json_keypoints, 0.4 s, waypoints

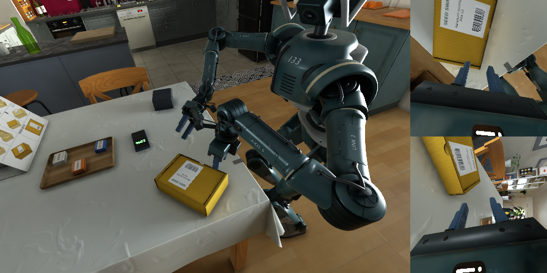R 529 96 890, 52 77 -37, 20 31 93, 50. L 393 264 895, 18 -12 -98, -56 -83 0, 39. Base. Camera 407 706 1392, 4 -75 -66, -100 3 -9
{"right": {"points": [467.1, 2.8, 934.2, 522.0, 85.0, 857.6, 535.9, 106.5, 922.5]}, "left": {"points": [370.9, 277.5, 1012.1, 376.3, 239.2, 894.7, 409.0, 288.1, 895.0]}, "base": [0.0, 0.0, 0.000]}

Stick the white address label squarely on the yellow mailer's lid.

{"right": {"points": [492.8, -18.5, 961.2, 547.6, 63.7, 884.6, 561.7, 85.1, 949.5]}, "left": {"points": [299.4, 314.8, 1036.5, 300.4, 272.2, 918.9, 340.4, 330.8, 919.4]}, "base": [0.0, 0.1, 0.000]}
